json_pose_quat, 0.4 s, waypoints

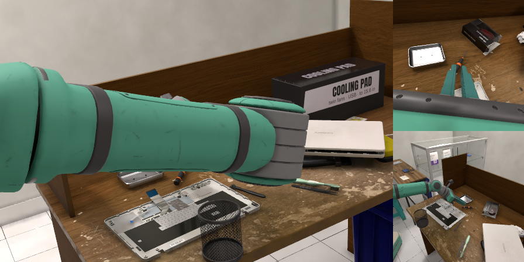R 878 40 812, 68 26 -68, 37 -93 2, 13. Camera -182 -339 1323, 89 28 -36, 26 -96 -9
{"arm": {"position": [0.878, 0.040, 0.812], "rotation": [0.066, -0.900, -0.178, -0.393], "gripper": 0.013}}

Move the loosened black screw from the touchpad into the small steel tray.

{"arm": {"position": [0.849, 0.029, 0.814], "rotation": [0.154, -0.841, -0.381, -0.352]}}
